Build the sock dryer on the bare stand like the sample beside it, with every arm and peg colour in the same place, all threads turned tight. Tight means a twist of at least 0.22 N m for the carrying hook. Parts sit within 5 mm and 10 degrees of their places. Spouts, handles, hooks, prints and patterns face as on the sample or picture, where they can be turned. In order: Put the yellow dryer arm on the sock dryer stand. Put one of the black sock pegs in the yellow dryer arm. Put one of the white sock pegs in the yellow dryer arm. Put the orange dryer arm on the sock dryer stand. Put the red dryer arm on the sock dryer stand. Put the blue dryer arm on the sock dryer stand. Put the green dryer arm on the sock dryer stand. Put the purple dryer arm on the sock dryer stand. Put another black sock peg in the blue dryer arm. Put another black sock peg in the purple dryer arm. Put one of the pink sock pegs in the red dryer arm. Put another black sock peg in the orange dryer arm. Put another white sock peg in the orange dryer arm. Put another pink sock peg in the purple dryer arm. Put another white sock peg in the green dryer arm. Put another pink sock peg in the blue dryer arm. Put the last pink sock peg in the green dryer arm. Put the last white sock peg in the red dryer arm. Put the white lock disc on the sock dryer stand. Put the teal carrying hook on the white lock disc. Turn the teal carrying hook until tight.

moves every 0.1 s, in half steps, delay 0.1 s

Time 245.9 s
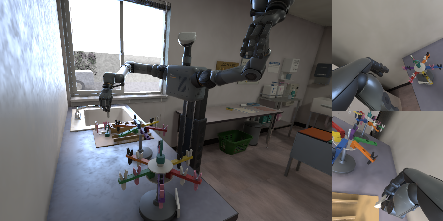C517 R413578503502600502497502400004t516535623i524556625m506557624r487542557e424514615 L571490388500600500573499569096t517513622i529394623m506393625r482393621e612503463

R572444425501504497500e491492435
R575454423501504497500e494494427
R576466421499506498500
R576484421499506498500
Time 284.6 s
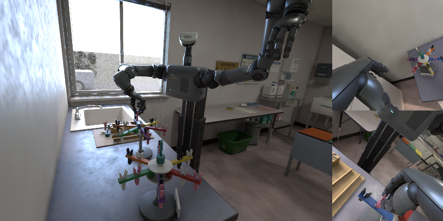C517 R461575486496600497589505545004t517538624i525559625m506558624r486543556e428518558 L591490391500600501565499576096t517513622i529394623m506393625r482393621e624503470

R501520502
R502526499
R499528498
R499528498
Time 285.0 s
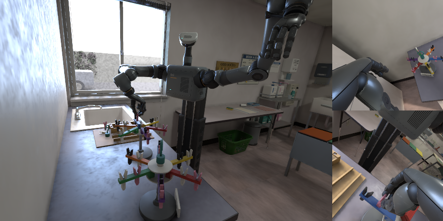C517 R461579486496600497589505545004t517538624i525559625m506558624r486543556e428520558 L591490391500600501565499576096t517513622i529394623m506393625r482393621e624503470

R500522500
R500516500
R500510500e500496500
hold
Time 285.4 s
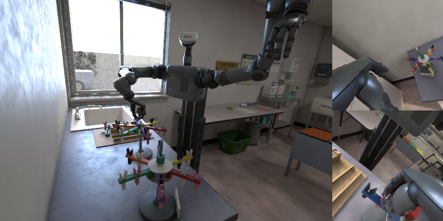C517 R461584486496600497589505545004t517538624i525559625m506558624r486543556e428523558 L591490391500600501565499576096t517513622i529394623m506393625r482393621e624503470

Ri499493498
hold
hold
Rt501505499i500497499m500498500
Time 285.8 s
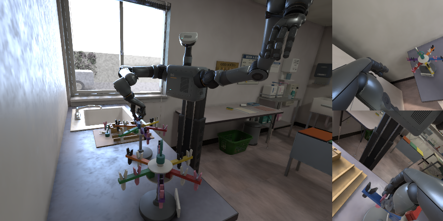C517 R461584486496600497589505545004t517538624i525559625m506558624r486543556e428522557 L591490391500600501565499576096t517513622i529394623m506393625r482393621e624503470

R500502500t500501500i500501500m500499500
Rt500499500m500501500
R500496500t500499500i500502500m500502500
R500476500t500498500i500502500m500503500
R497456504500502500500t500497500i500503500m500503500
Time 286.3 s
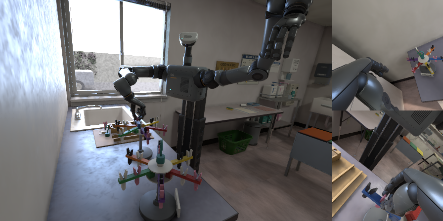C517 R461583486496600497589505545008t517536624i525561625m506560624r486543556e428522557 L591490391500600501565499576096t517513622i529394623m506393625r482393621e624503470

R483450515498512501500t500491500i501506500m500507500r500498504
R464460530498520501500i500504500m500505500r500499505
R440488551497528499500r500499505e468488575
R424516563497532499500r500499506e469492590
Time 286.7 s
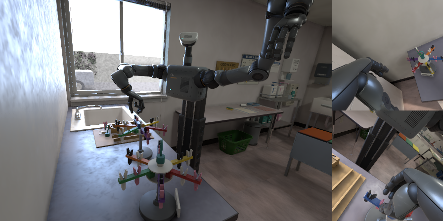C517 R455574490495600496593506535021t517528624i525566625m506566624r487542560e425518563 L591490391500600501565499576096t517513622i529394623m506393625r482393621e624503470

R417528567497532499500e477496595
R416528568497534499500r500499504e483496594
R419526566497534499500
R419528566497534499500
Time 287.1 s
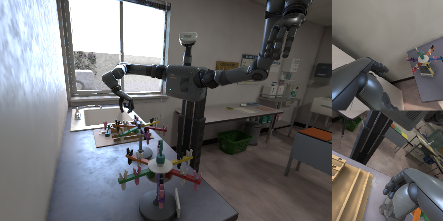C517 R437580505494600496599506510022t517527624i525566625m506566624r487541565e420516584 L590490391500600501565499576096t517513622i529394623m506393625r482393621e624503470

R419528566497532499500r500500501
R417528567497532499500
R417528567497534499500e511486566
R417528567496534500500
